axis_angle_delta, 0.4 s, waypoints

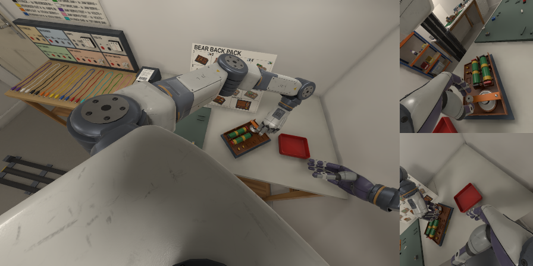R 489 -141 146, -35 84 -41, 80 4 -61, 96, tips 15 -12 123, 21 106 124, 4 106 125, -13 107 122, -28 104 102. L 550 90 72, 0 1 -100, 100 8 0, 24, tips 15 -27 124, 24 -66 125, 6 -66 125, -10 -40 66, -21 -39 60. Base. Head 47 60. Camera 95 48 632, 33 36 -87, 74 -68 0

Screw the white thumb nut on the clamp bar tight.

right position: -0.1 0.0 0.0; rotation: -0.39 -0.89 0.23 0.3; thumb: 0.0 0.0 0.0; index: 0.0 0.0 0.0; ring: 0.0 0.0 0.0; little: 0.0 0.0 0.0
left position: -0.2 0.0 -0.1; rotation: 0.00 0.00 1.00 45.4; gripper: 2.5; thumb: 0.0 0.0 0.0; index: 0.0 0.0 -0.1; middle: 0.0 0.0 0.0; ring: 0.0 0.0 0.0; little: 0.1 0.0 0.0
base: 0.0 0.0 0.0
